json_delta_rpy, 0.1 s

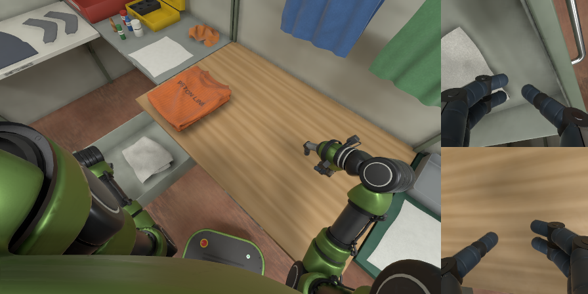R 449 -204 981, 35 7 -93, -51 -82 -26, 39, tips 0 -28 145, 12 27 146, -12 28 147. L 283 578 785, 28 9 -96, -39 92 -3, 16, tips 0 17 145, 12 -16 146, -12 -16 146. Base. Head 15 60. Camera 96 18 1557, 48 13 -87, 26 -97 0

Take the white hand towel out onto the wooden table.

{"left": {"position": {"x": 3.4, "y": -1.2, "z": 0.6}, "rotation": {"roll": -1.1, "pitch": -3.1, "yaw": 2.8}, "grip": 0.14, "thumb": {"thumb_x": 0.0, "thumb_y": 1.3, "thumb_z": 0.1}}}
